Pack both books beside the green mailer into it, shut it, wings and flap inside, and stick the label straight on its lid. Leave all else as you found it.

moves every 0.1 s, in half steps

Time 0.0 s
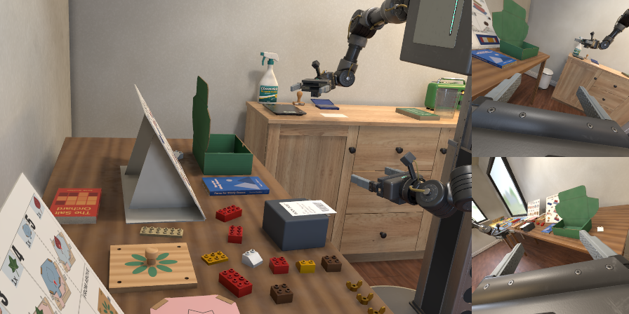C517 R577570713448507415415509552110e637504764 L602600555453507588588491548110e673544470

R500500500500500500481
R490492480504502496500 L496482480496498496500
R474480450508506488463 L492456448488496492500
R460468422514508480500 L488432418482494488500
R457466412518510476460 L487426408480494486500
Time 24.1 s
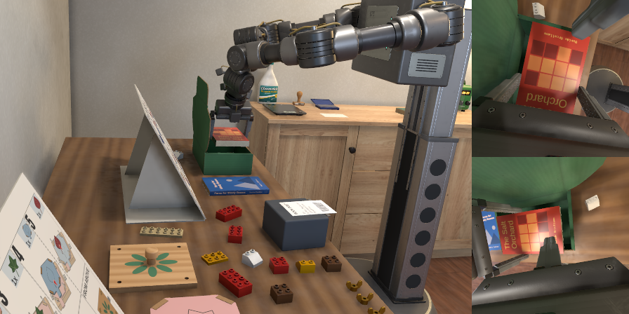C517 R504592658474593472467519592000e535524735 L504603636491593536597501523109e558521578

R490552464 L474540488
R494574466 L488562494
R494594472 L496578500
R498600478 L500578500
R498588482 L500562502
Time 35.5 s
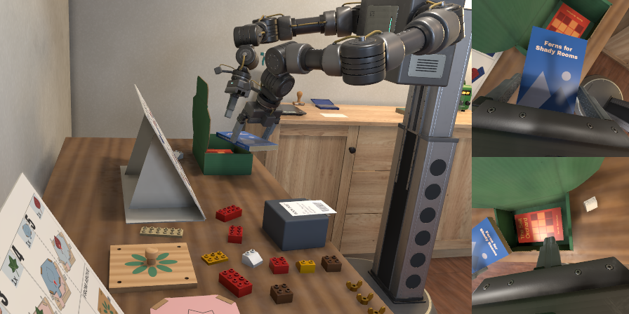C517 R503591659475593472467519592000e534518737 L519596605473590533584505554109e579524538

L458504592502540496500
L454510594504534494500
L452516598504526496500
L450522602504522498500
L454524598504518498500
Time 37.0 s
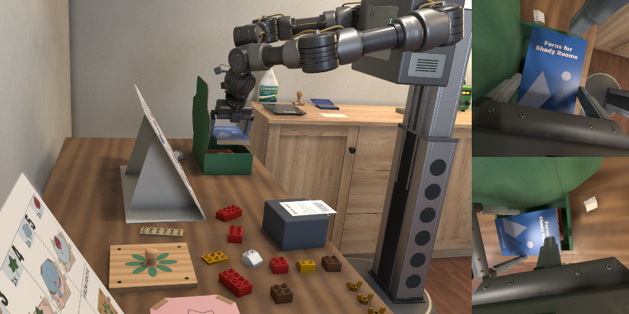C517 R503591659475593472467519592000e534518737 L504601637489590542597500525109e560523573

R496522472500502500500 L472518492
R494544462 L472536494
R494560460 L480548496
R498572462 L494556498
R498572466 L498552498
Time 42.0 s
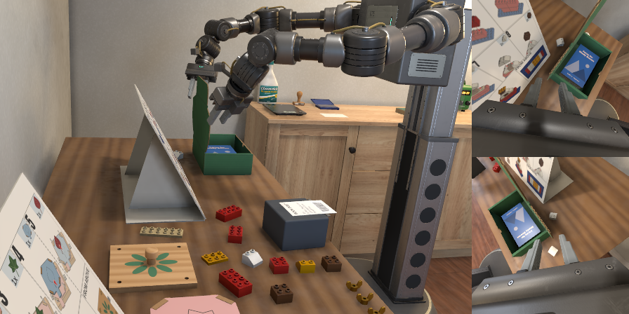C517 R473580678488578439402500520035e535509750 L494580589461578549578500563034e580519535

hold
R500502498 L500502500
Re500496498 Le502498500
Re500492496 L500502500e502492502
R500500502e500488494 Le502488504
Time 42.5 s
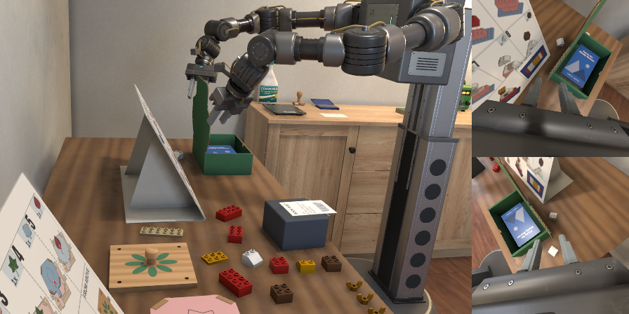C517 R473580678488578439402500520035e535509750 L494580589461578549578500562034e580518535

Re500486492 Le502484506
Re502484490 Le502482506
Re502484488 Le502480506
Re502484488 Le502482508
Re502484486 Le500482510
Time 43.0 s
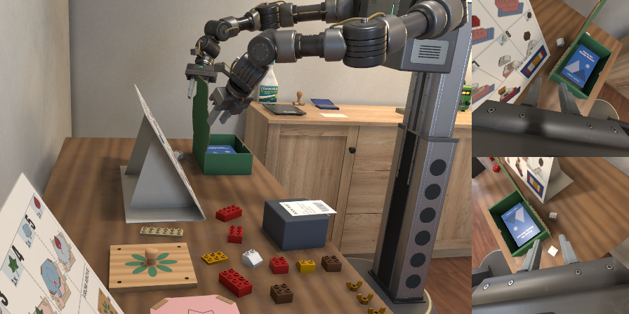C517 R472580678488578439402500520035e535505747 L494580589461578549578500563034e580514537

Re502482486 Le502480510
R500500500e502482484 Le500476510
Re502482484 Le502478510
Re502484484 Le500480510
R502498500e502488488 L500498500e502484508
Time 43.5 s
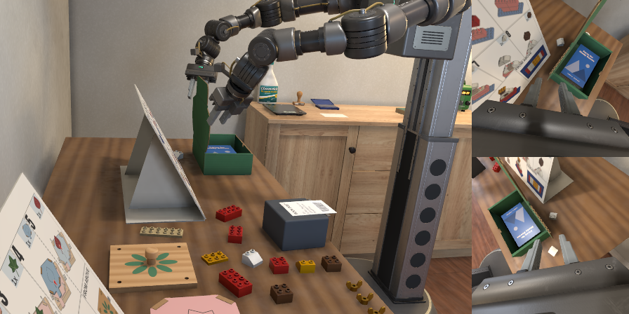C517 R473580678488578439402500519035e536501744 L494580589461578549578500563034e579509539

Re502492492 Le502492506
R500498500
hold
hold
hold
R498520484 L492520512
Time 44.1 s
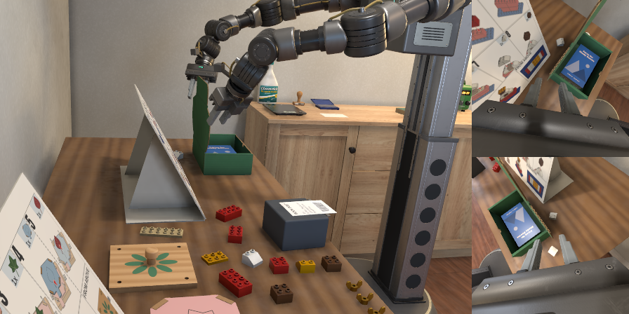C517 R473580678488578439402500520035e536500743 L494580589461578549578500562034e579508540

R498542466498500500500 L482542524502498502500
R496556454 L474556536
R494552458500500500492 L474552532500500502492
R504534472 L490532526
R518514488 L512516518
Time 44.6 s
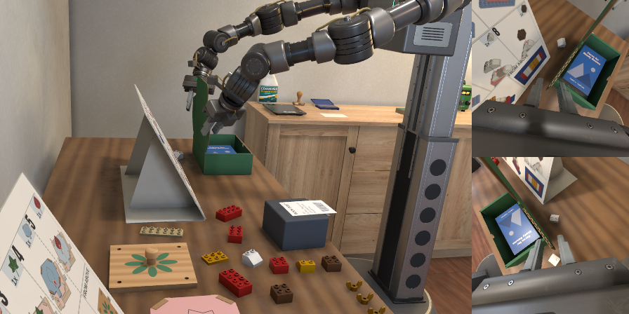C517 R472591669488578438402500519026e536507729 L490591595461578549578500562026e575513550

R526500502500502500492 L524500512500498500492
R528496504 L524494512
R518498502500500500492 L516496510500500500492
L506500504
R500500498500500500495 L500500502500500500495
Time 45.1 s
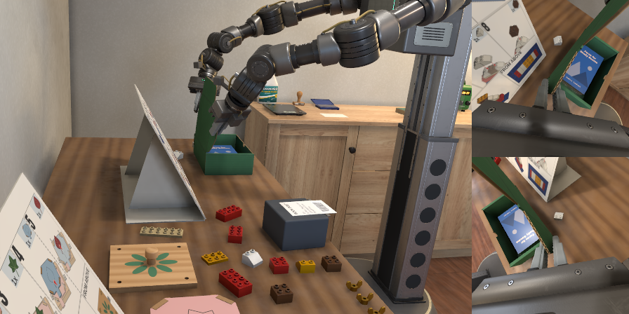C517 R476591670488578438402500520011e537507736 L494590597460578549578500563010e578514547

hold
R500500500500500500497 L500502498500500500497
hold
hold
hold
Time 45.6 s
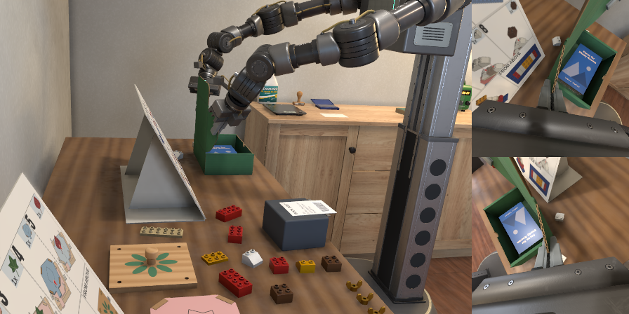C517 R477590669488578438402500519002e537507736 L494590598461577550578500562002e577514547

R504502502500518500497 L504504500500482500497
R510502500500532500500 L508504504500466500500
R516502498500542502500 L512504508500456500500
R516502498498544502500 L512504508500456502500
R516502496498544502500 L510504508500456502500
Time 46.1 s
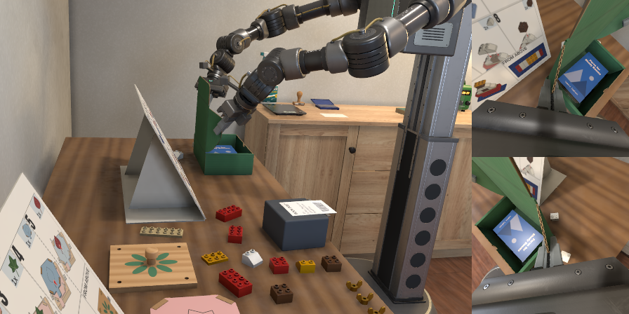C517 R480591668471577443410499544002e540511746 L496590600448577537559501581002e583519543

R514502494498542502500 L510504510500456502500
R514502494498544502500 L508504510500456502500
R514504492496542504500 L508506512500456504500
R516504492496542506500 L510506514500456506500
R516506492496542506500 L510508514500458508500
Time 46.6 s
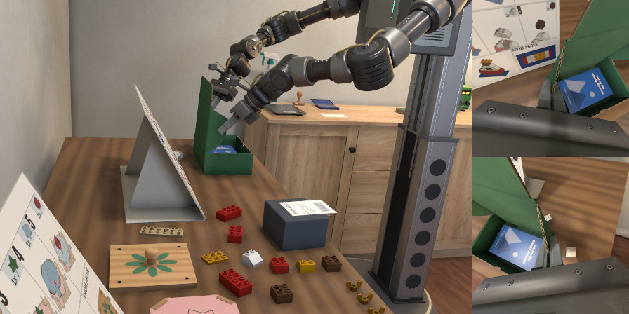C517 R483591667452575454429497570002e545517751 L498591603436574518530503595002e587526545

R516506490494542508500 L510508514502458510500
R516508488492542510500 L508510514502458512500
R516508488492538512500 L508510516502460514500
R516510488490536514500 L508512516502462516500
R516512488488534516500 L508514516502464520500
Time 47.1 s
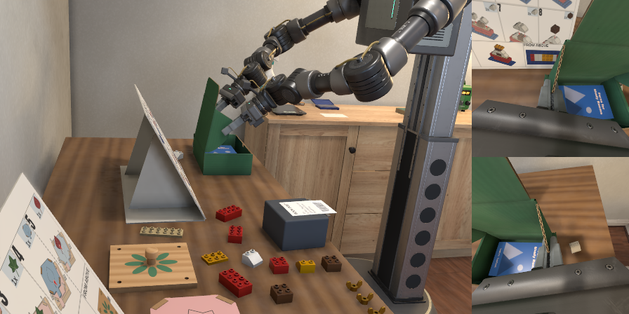C517 R487592665432567470457496590002e549526748 L501592607425566496497503600002e589534551

R518514488488530520500 L510516516502468522500
R518518490486526524500 L512520514500474526500
R520522494484520528500 L516524514498478532500
R520526496484516534500 L518528510496484538500
R518530498486510536500 L516530508494490540500
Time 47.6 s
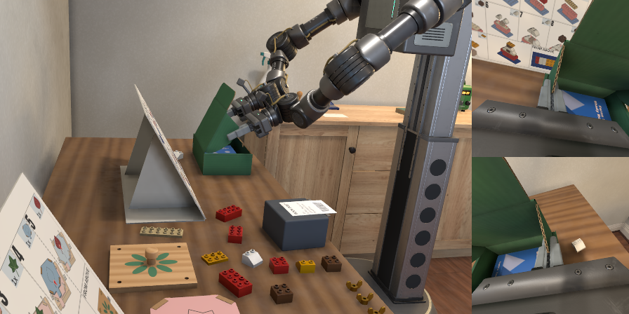C517 R491596663413546480477501597002e551533738 L504596610414546478475499597002e580533565

R516530500488506538500 L512530506492494540500e496536600
R512528500490502536500e552562436 L510528504492498538500e528562592
R510520500492500528500e552556458 L508520504492498528500e538560566
R508512498496498516500e538538480 L506510502494500516500e530540536
Re516514496 L502502502
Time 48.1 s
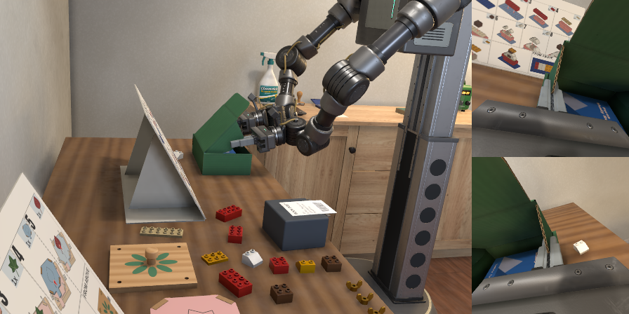C517 R494601663404519479479502598002e561545725 L507602611405519475474497596002e583543583

R502502498
hold
hold
R502502498500500500513
hold
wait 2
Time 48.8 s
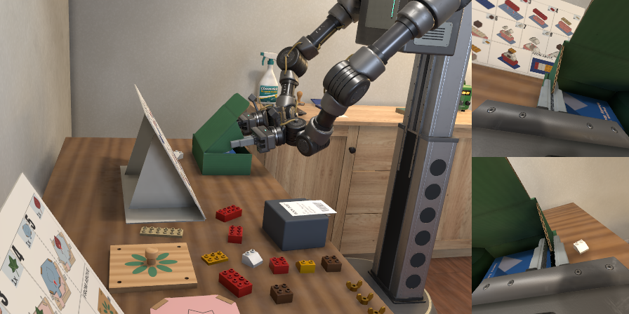C517 R494602663404519480480502598014e562546724 L507602611405519475474497596002e584544583

hold
hold
R514496504
R544490510e518516522
R568486516500498500500e530526536
R576478520500498500500e538530544
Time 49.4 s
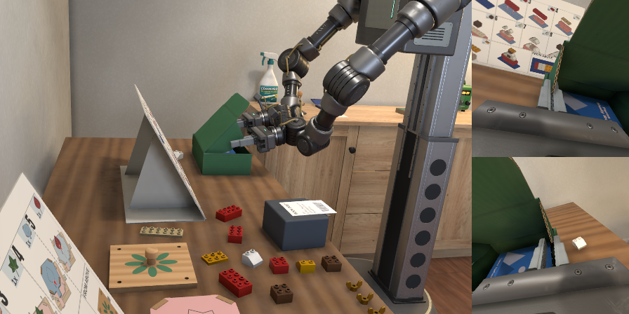C517 R501600665404520479479502598015e565548728 L506602611405519475474497596002e584544583

R562472518506490500504e524514554
R544468512514480496500e502492570
R528464510520470496507e484472584
R520460508520466494500e476458590
R520458508522464494503e472448588
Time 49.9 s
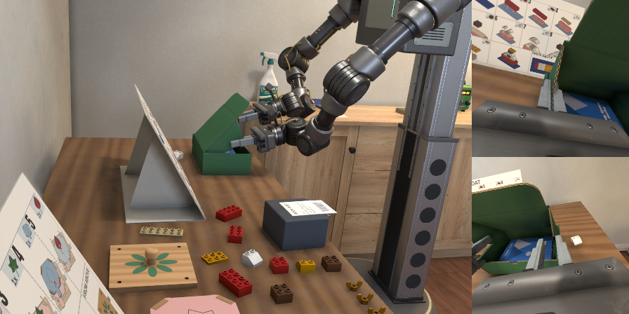C517 R511593668410526466463493593022e565546744 L507602611405520475474498596002e584544583

R518456506522464494500
R520458508522464494503
R518460508522466492500
R518460506522464492503
R514460502522464492500
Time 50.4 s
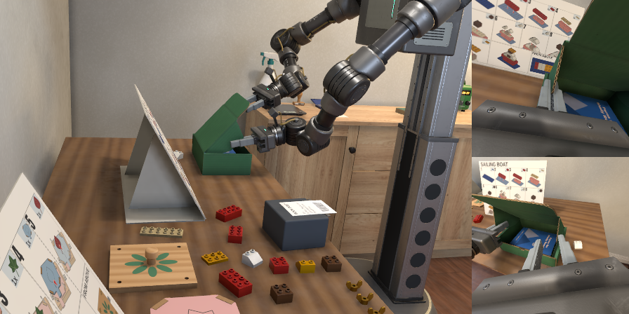C517 R516583669424538448438480576031e556529762 L507602611405520475474498596002e584544583

R512460496522464492504
R508458492522466492500
R502456484524464492505e452388512
R494454474524464492500e448382492
R486452466524464492505e448382476
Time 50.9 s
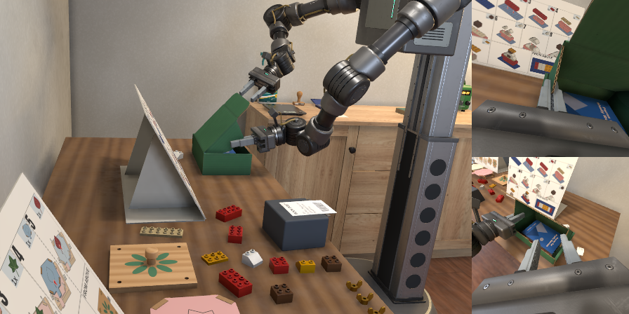C517 R517572666443553437418472551040e546505767 L507602611405520475474498596002e584544583

R484456462524466492500e452388460 L500500500
R482454460524466492506e456392450
R480456460524466492500e462396442
R480458458524466492505
R480464456524466492500
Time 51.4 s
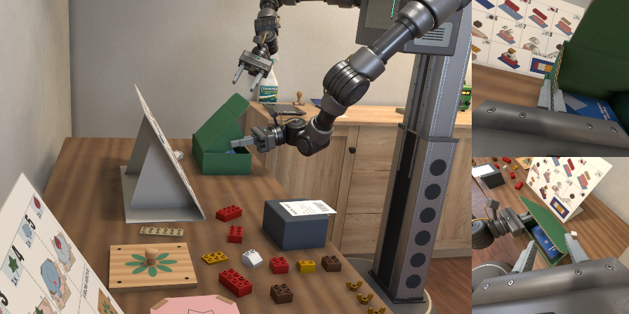C517 R514563658463566435407471523056e537480756 L507602611405519475474498596002e584544583

R480476448522468492500
R476490438520470492500
R474506428518472494500
R472516424518474496500
R474524424516474496500
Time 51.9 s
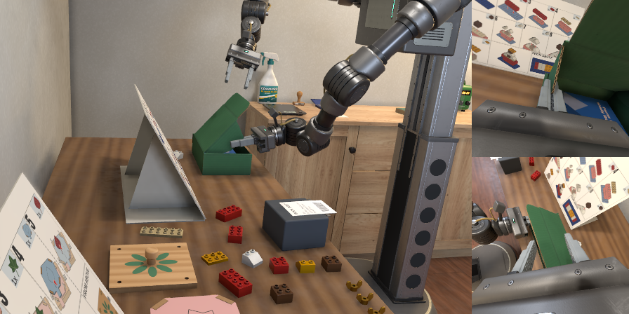C517 R507560642484579441403475492056e532471734 L507602611405519475474498596002e584544583

R474526424516474494500
R488530442514480496500
R514532472
R534538500
R534542510
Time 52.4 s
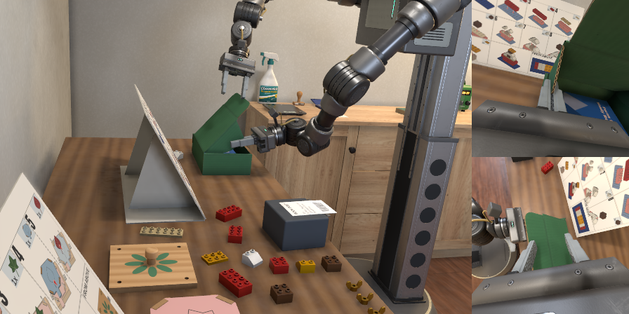C517 R506567631494585447405479477056e531475717 L507602611405519475474498597002e584544583

R522546508
R512554506
R502560502
R490558500
R480550498500500502495
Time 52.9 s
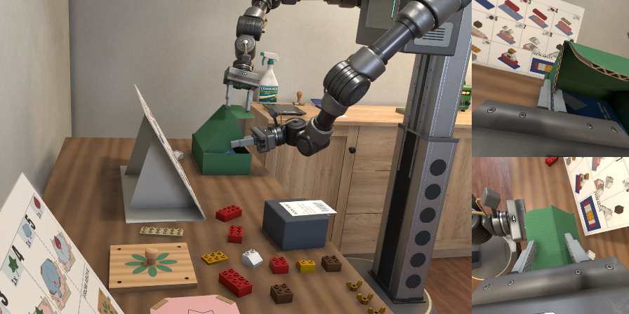C517 R510579632495585447405480477057e532483717 L506602611405519475474498596002e584544583

R476540496
R476532496500500502492
R478526496500500502492
R480520496500500502492
R484520496500502502492
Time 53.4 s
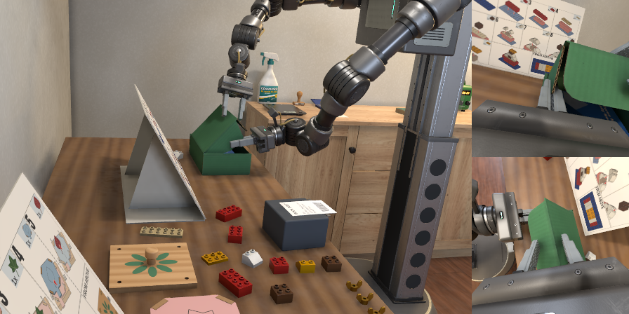C517 R506586631495585447405480476043e533489713 L506602611405519474473499596002e584544583

R488518498
R494516500500502502494
hold
hold
hold
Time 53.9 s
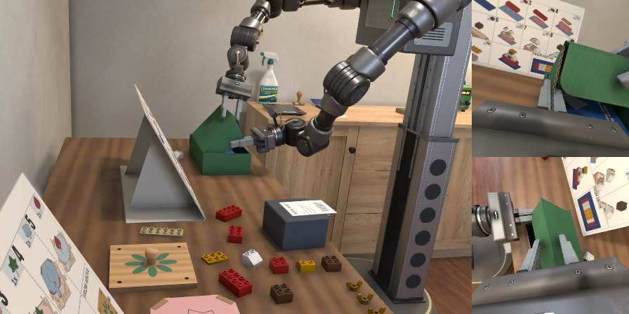C517 R505587631494584446405479477035e533490713 L506602611405519474473499596002e584544584

R500512502502500498495 L502498502502500500513
hold
hold
L500500502502502500500
hold
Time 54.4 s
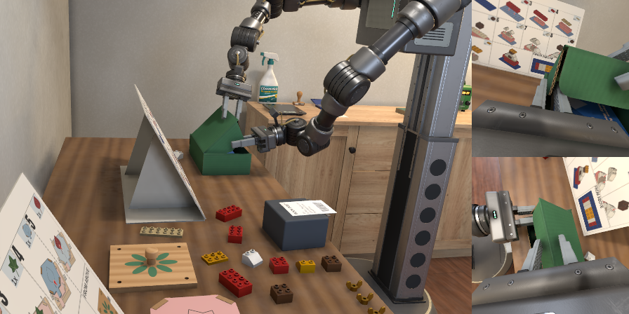C517 R505587631494584447405479477033e533491712 L507602611405519474473498596015e584544584

hold
L512498504
L538494510e516516504
L554496526502502498500e544538504
L546498526504502498500e580564496
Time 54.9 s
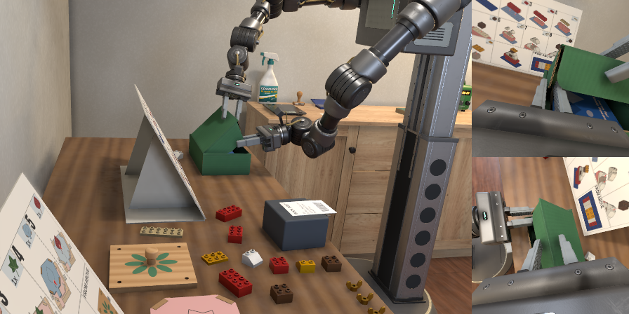C517 R505587631495585447405479477033e533491712 L512601613405519475474497597015e587547584

L528494504500498500500e592568490
L518490490e570548490
L516492490
L518496502e524514500
L520498504500500502511e532520502
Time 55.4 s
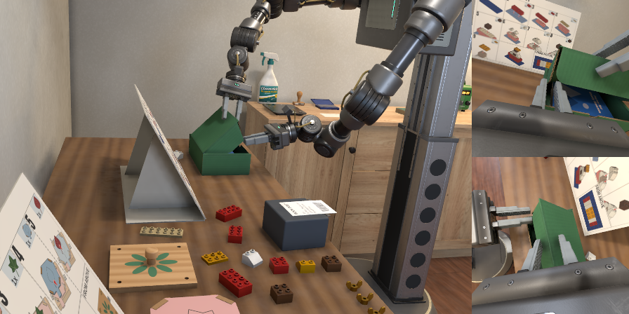C517 R505587631495585447405479477033e533491712 L518599614405520474473497596015e600556582

R500510502498500508500 L532496490e552526486
R508522504494500518500 L546494464498500502524e568526460
R516534506492500530500e504542540 L556494434e582522436
R520542506490502536500e508562548 L552494418e586516424
R520546506490502540500e514572546 L538496428e570508436
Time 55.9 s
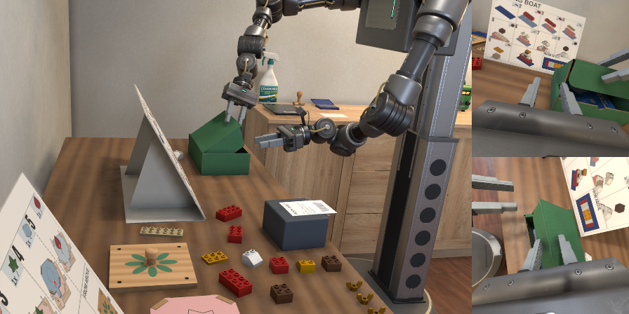C517 R508592631481580443410463478032e534497718 L529598604405519474473498596039e616562572

R518546506488502540500 L518498462
R514546506490500540500 L504500488
R512544506490500536500 L498500500
R506528506496498518500
R502506506504496492507
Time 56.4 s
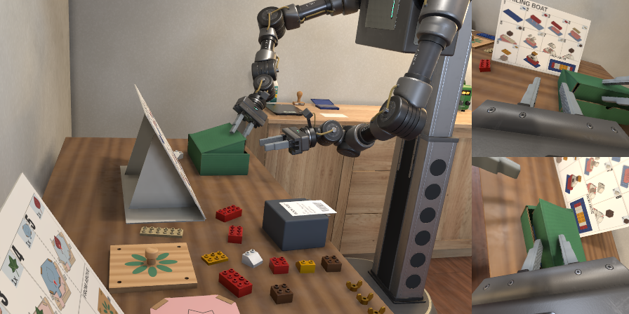C517 R512602632460567437424438481033e538511723 L531598599405519474473498596039e621562568

R500492504510496470500
R504496504512498460527
R506502504510500466500
R504502504
hold
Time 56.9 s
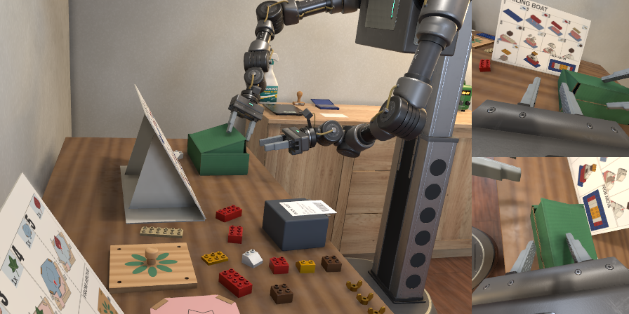C517 R512601633478578442412458476060e536505721 L531598599405519474473498596039e621562568

hold
hold
hold
R506508500504500486507 L522498462516494502500e542502472
R512516502508500474512 L544494424530490504500e582502448
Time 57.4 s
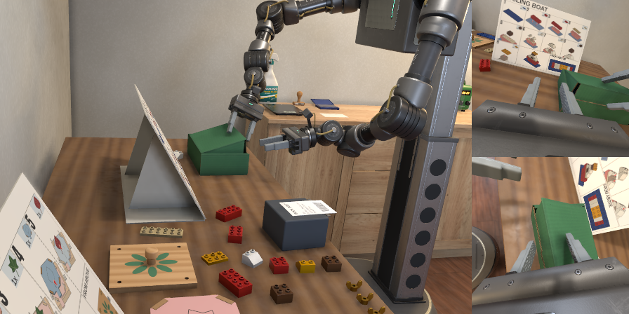C517 R513601633479579442412459476060e536505720 L531598599405519474473497596039e622562567

R516524504508500472500 L564492394540486506500e614498432
R516530502506500482500 L562490394542486508500e610490438
R514534502 L558494398542484508500e592482438
R510532502 L552494408540484508500e566474438
R506530502 L546496418540484508500
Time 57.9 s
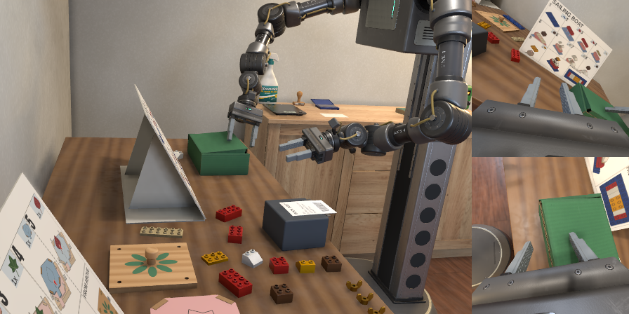C517 R515607634491583445407473475072e537508717 L544596576407523470463465586039e645559551

R502526502 L544498424540486508500
R502520502500500498500 L542500426540486508500
L544500426540486508500
R502492502 L542500428540484508500
R502474502 L542502428540484506500
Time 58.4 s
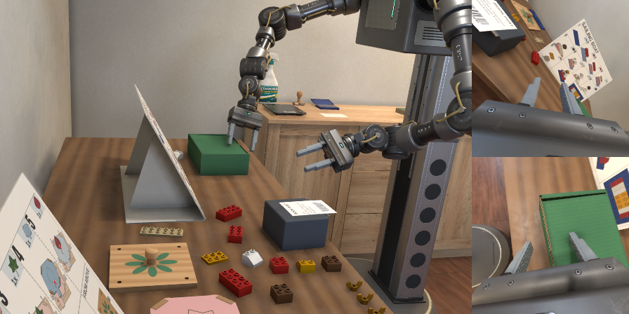C517 R516611634491583445407474475072e538511716 L556596556410528467457435563039e655550538

R500448500 L540500426540484506500
R494434502500502500491 L542500428540486508500
R480440514500514496500 L542500428540486508500e524442448
R462456528500526492500 L542500428540486508500e520438448
R448472536498534488493 L542500428540484506500
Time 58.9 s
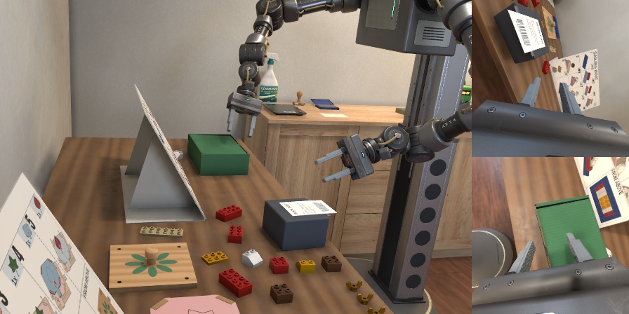C517 R513599636489584446404476483063e535502721 L566596538412534467456416532039e662537525

R446480536498536488500 L542502430540484506500
R450486534498538488496 L540500430540484506500
R456490530498538488493 L542502430542486508500
R460496528498536488500 L538518438540486506500
R458498528498536488497 L530532448536486506500
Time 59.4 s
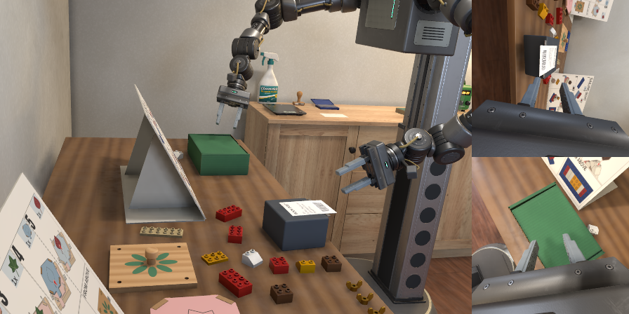C517 R501595644481584449402486513049e535501727 L576597522414540469459409497039e667523516

R458500530498538490500 L518528470524490504500
R458502530498538490497 L506514488
R460502532498538488500
R458500530498538488497
R458500530498538488500
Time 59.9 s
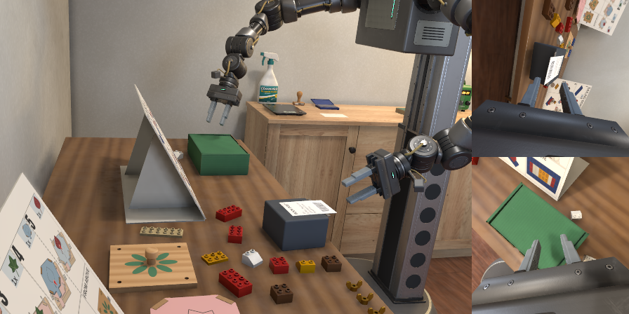C517 R491595651475585455410496543040e535503729 L578601518415542469461409486039e667523516

R460500526500534490500
R474500518500522494500
R490498508500510498500
hold
hold
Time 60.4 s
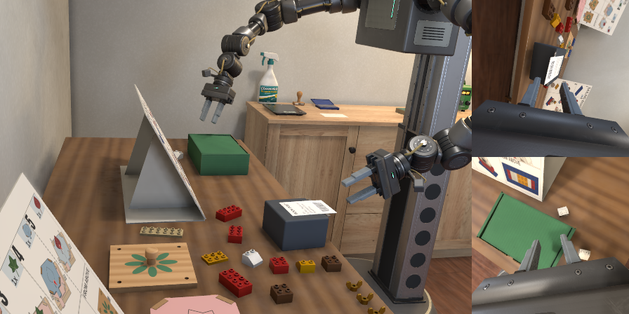C517 R486595655472586459418500557040e535503729 L578601518415542469461409486039e667523516

R500500500
L488504496
L464512486500502500500
L446520478500502500497
L442522478
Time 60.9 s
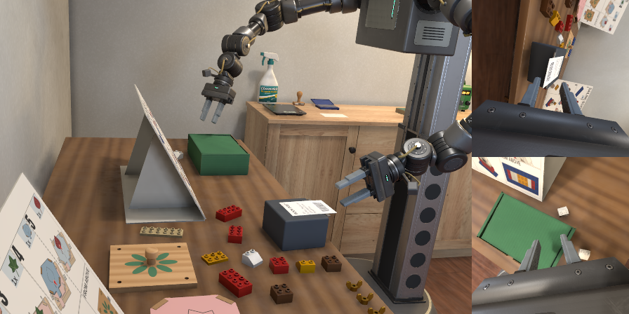C517 R486595655471586459418500557040e535504729 L572603516414542470461409486036e665525517

L448522482500500500497
L454520484
L468514488500500498492
L484504494
L496498498500500500492
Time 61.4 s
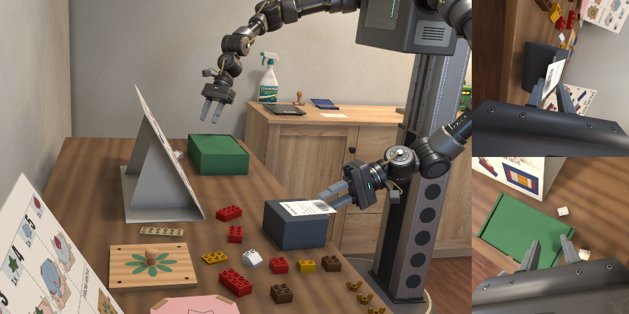C517 R486595655471586459418500557040e535504729 L563607512414542470460409486025e659529519

hold
L500498500500500500494
hold
L500498500500500500495
hold
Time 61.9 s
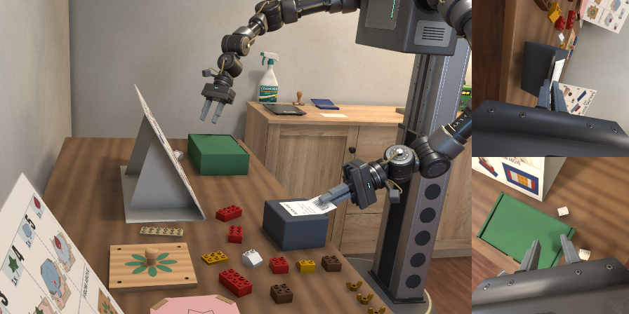C517 R486595655471586459418500557040e535504729 L562606512414542470460409486002e660529519

L502500500500500500497
hold
hold
hold
hold
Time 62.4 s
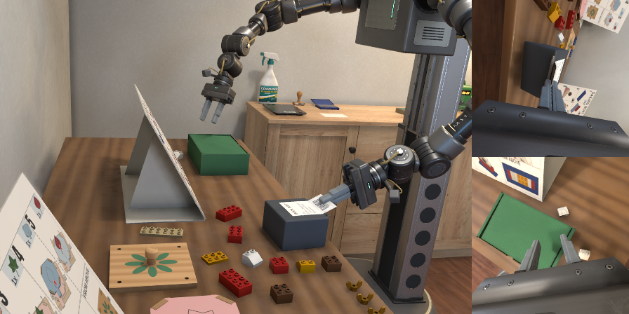C517 R486595655471586459418500557040e535504729 L562606512414542470461409486000e660529519

R502500500 L502482500
R504500502 L502462500
R504498502 L502436500
L500424504
L494418512
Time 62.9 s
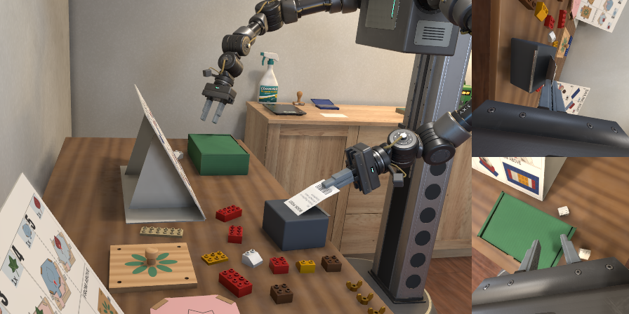C517 R486595655471586459418500557040e535503729 L563594512414542470460409486000e661522514

L484424526
L468446556500502500500e486488492
L454470584
L448490604
L446498606
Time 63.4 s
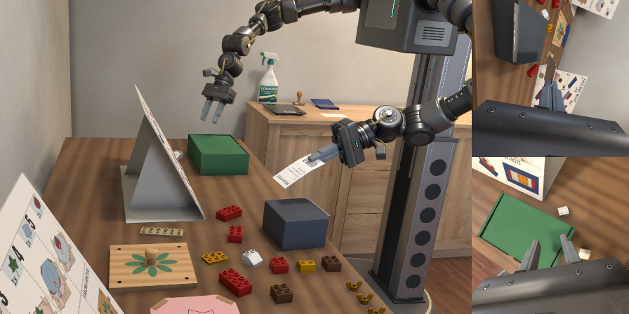C517 R486595655471586459418500557040e535503729 L555585526414542471460409486000e658522514

R500500500500498500500 L444500608500502502500
L446500606
L446502608
L446500606500502500500e448578570
L446502606
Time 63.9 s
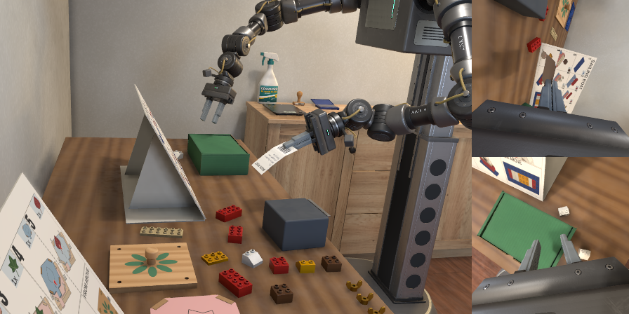C517 R486595655472586459417500556040e535503729 L541585555414542472460409487000e648543529

L446500606500502500500
L446502606
L446500606500502500500
L446500606e438548596
L448502606500502500500e436540596
